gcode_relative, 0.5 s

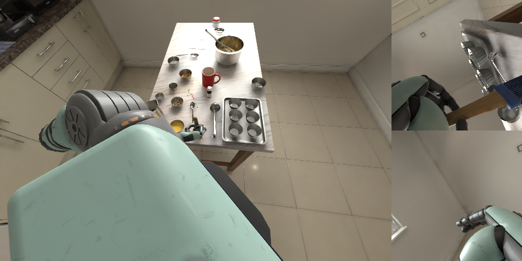R 495 54 1396, 50 83 -25, 85 -53 -8, 81, tips 13 -10 103, 18 89 104, 3 90 105. L 232 291 917, 74 59 -31, -65 75 -12, 5, tips 15 -26 90, 15 -51 92, 5 -37 54. Head 52 60. Camera 64 53 1416, 25 39 -89, 78 -62 -5

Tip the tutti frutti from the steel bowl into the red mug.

T2 G91 G1 X36.7 Y51.7 Z17.7 A-0.4 B0.1 C-1.3 S0.0
